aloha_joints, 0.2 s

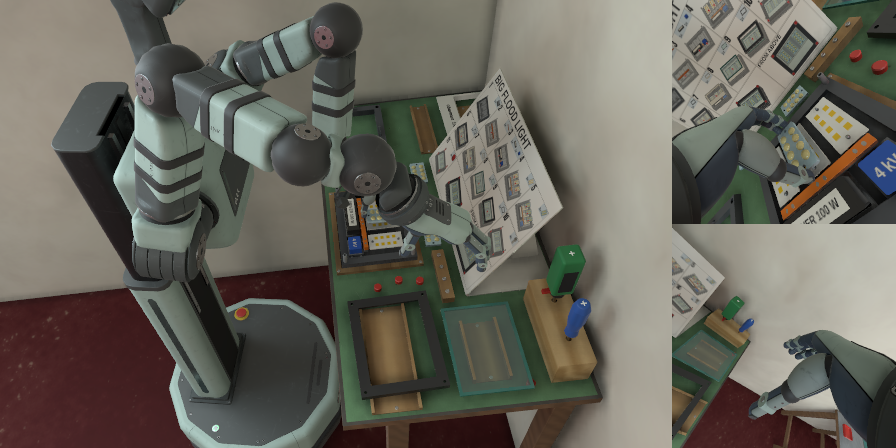R joints 170 -14 -36 98 -43 -35 11, 496 -266 1223, 0 0 -100, 100 0 0, 81, tips 13 -10 103, 18 89 104, 3 90 105, -11 90 102. L joints 127 -10 26 136 39 34 45, 389 128 838, -4 -1 -100, -98 -17 4, 67, tips 13 1 105, 20 -78 106, 5 -78 106, -8 -35 50. Torso joints 713. Base. Camera 450 -748 1869, -12 63 -77, 99 10 -8
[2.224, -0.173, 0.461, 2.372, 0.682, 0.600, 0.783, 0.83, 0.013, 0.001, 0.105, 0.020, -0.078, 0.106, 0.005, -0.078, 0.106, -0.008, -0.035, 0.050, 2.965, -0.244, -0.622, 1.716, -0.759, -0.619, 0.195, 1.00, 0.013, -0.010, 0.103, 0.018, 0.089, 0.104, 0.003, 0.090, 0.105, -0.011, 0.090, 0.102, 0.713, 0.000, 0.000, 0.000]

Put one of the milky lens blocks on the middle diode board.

[2.207, -0.170, 0.469, 2.368, 0.707, 0.610, 0.803, 0.64, 0.013, -0.005, 0.105, 0.019, -0.076, 0.105, 0.005, -0.076, 0.106, -0.008, -0.035, 0.050, 2.966, -0.243, -0.623, 1.717, -0.760, -0.620, 0.194, 1.00, 0.013, -0.010, 0.103, 0.018, 0.089, 0.104, 0.003, 0.090, 0.105, -0.011, 0.090, 0.102, 0.712, 0.000, 0.000, 0.000]
